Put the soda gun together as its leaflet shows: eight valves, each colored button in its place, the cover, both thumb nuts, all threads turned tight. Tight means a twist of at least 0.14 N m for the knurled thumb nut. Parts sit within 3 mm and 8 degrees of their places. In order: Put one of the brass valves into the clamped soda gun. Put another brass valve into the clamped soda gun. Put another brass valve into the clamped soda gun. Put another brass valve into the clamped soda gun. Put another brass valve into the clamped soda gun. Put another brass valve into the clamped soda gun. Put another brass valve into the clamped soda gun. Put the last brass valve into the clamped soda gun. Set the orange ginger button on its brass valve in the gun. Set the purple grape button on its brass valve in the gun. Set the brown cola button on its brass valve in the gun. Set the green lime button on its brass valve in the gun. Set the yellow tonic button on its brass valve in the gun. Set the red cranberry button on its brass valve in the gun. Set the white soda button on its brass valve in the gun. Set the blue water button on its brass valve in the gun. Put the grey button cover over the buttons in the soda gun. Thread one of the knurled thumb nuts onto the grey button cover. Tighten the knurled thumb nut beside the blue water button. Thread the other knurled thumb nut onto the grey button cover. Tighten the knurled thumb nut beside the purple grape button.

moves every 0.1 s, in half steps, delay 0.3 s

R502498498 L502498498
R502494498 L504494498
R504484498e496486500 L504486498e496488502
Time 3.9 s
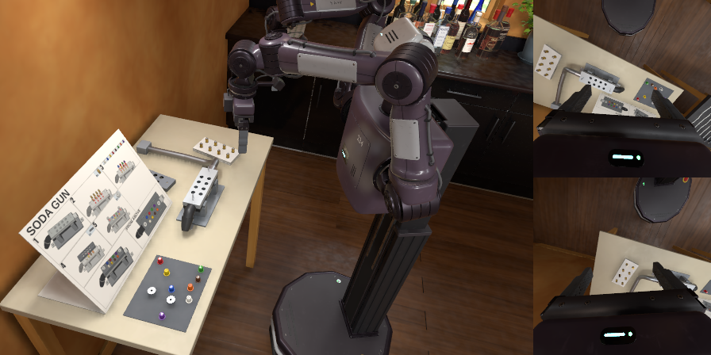C541 R519657564500600500513500401110e595587571 L496647462500600500513500401110e572573418

R504470498e498470502 L502472498e496472502
R504458498e496460502 L502460498e496462502
R504450498e496456496 L504450496e498460504
R502450498e496456496 L504450498e500460504
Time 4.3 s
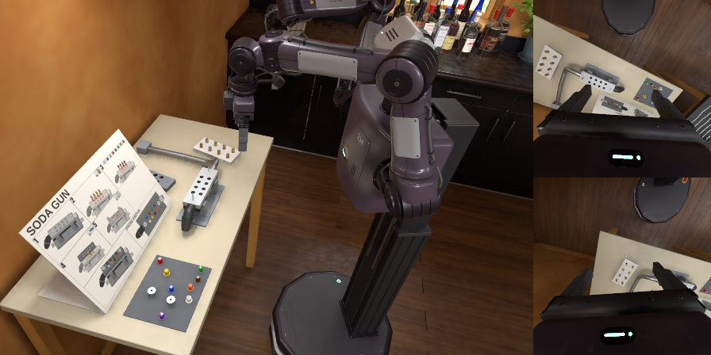C541 R519654564500600500513500401110e595586571 L496644462500600500513500401110e572572419

R502454498e496456498 L502454498e498460504
R502458498e496458500 L502458498e496460502
R502460498e496460502 L502460498e496462502
R502460498e496460502 L504460498e496462502
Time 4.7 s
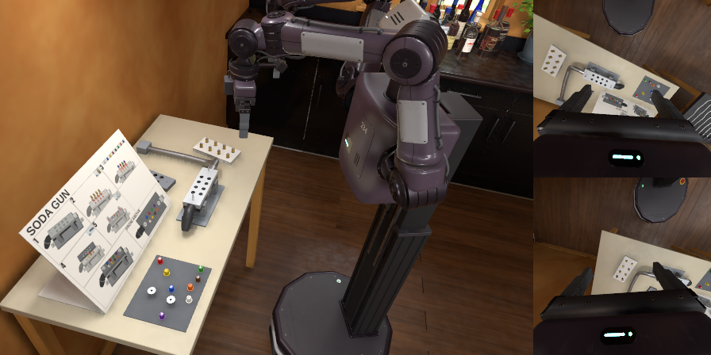C541 R519644564500600500513500401110e595576570 L496634462500600500513500401110e573563419

R504456498e496458500 L504458498e496460502
R504456496e496458500 L504456498e496460502
R504458496e496460500 L504458496e496462502
R502462498e496460500 L502462496e496462502
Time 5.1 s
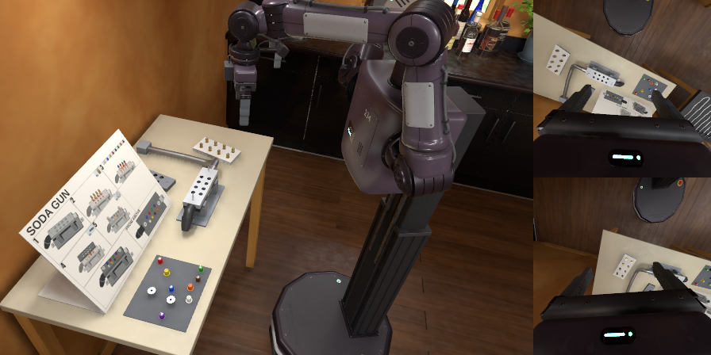C541 R519634564500600500513500401110e595565570 L496624462500600500513500401110e573551419

R502462498e496460502 L502462498e496462502
R504468498e496464506 L502468498e494462502
R504480498e496474508 L504480498e492472500
Le494490500
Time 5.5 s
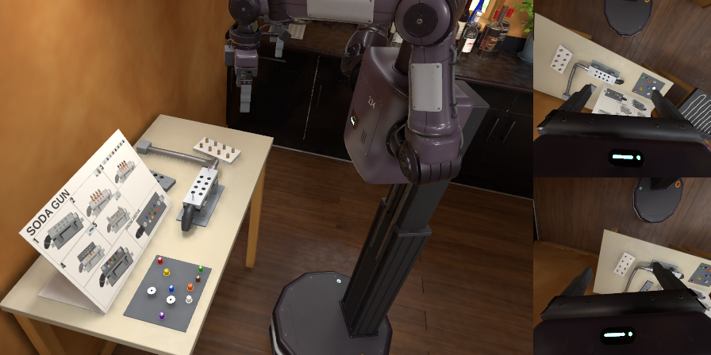C541 R519626564500600500513500401110e595558570 L496616462500600500513500401110e573545419

hold
hold
hold
hold
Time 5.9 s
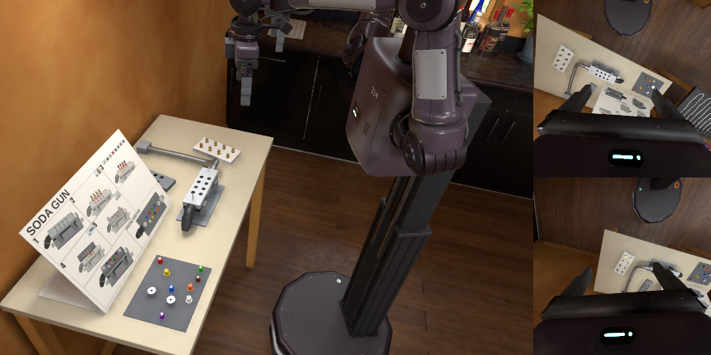C541 R519623564500600500513500401110e595553571 L496613462500600500513500401110e572539418

hold
L502500496502496500500
L498502492504488502500
L492504488506480502500
L490508482508470502500
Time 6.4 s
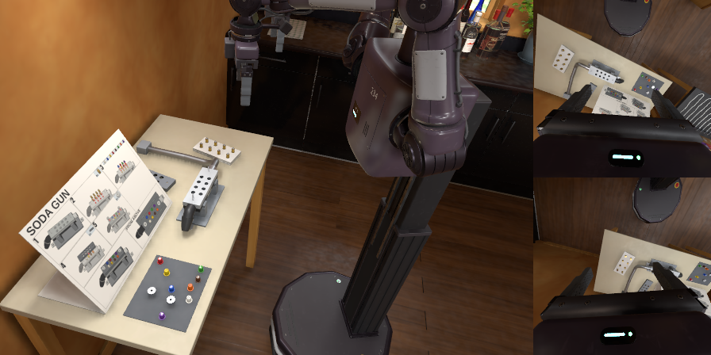C541 R519623564500600500513500401110e595553571 L496612462500600500513500401110e572539418

L486510476510460502500
L484514470512450500500
L480518464514442500500
L478524458514434498500
